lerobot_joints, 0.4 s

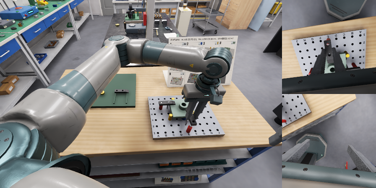R joints 104 55 -84 128 -73 99 -105, 453 -262 223, 0 0 -100, 0 -100 0, 128. L joints 86 20 -83 112 -92 97 125, 514 22 110, 0 0 -100, -56 83 0, 22. Torso joints 710. Base. Head 31 45. Camera 126 40 568, 60 36 -71, 51 -86 0
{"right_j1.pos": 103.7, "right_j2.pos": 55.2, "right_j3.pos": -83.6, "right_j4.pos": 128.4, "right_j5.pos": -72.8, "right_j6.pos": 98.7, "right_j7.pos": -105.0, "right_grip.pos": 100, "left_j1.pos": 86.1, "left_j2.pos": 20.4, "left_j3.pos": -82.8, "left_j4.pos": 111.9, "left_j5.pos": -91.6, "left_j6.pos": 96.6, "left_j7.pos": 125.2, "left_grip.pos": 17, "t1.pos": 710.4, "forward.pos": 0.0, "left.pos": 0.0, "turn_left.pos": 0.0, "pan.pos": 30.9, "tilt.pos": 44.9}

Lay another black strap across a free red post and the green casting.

{"right_j1.pos": 103.7, "right_j2.pos": 55.2, "right_j3.pos": -83.6, "right_j4.pos": 128.4, "right_j5.pos": -72.9, "right_j6.pos": 98.7, "right_j7.pos": -105.0, "right_grip.pos": 100, "left_j1.pos": 85.8, "left_j2.pos": 20.8, "left_j3.pos": -83.0, "left_j4.pos": 112.1, "left_j5.pos": -92.0, "left_j6.pos": 96.4, "left_j7.pos": 124.9, "left_grip.pos": 0, "t1.pos": 710.5, "forward.pos": 0.1, "left.pos": -0.1, "turn_left.pos": 0.0, "pan.pos": 30.9, "tilt.pos": 44.9}
